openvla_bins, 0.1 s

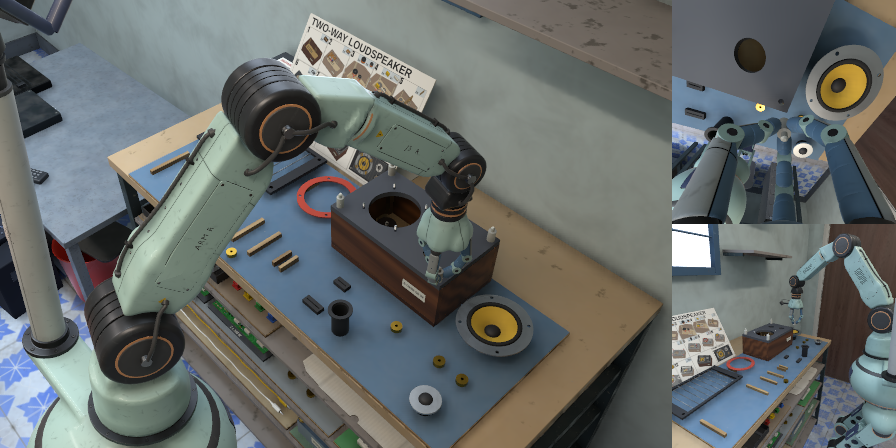R 186 86 1266, 0 72 69, 54 58 -61, 9, tips 0 -12 145, 11 6 146, -11 7 146. Base. Camera 1115, 0 -72 -70

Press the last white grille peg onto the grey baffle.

130 126 132 128 128 128 23 128 128 128 128 128 128 128 128 128 128 128 128
